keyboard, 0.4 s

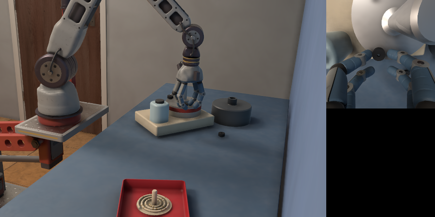R 109 446 1289, -1 100 0, 89 1 45, 26, tips 18 -22 147, 18 20 147, -18 20 146, -18 -20 146. Camera 551, 1 34 94, 100 -4 0

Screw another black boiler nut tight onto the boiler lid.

> d4 w3 q22 x1 index 0 1 0
